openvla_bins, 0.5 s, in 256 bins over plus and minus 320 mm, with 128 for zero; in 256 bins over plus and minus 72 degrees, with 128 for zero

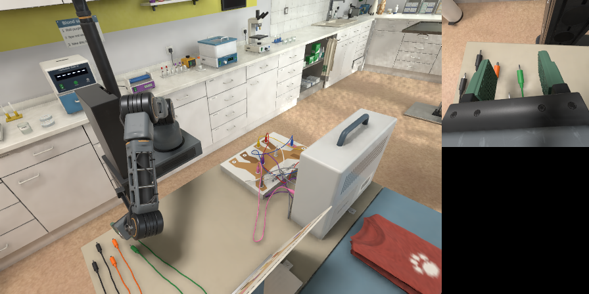R -318 242 748, -63 18 75, 60 -51 62, 60. Base. Camera 699, -8 -81 -58

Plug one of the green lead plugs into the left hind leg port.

129 135 133 128 127 128 62 128 128 128
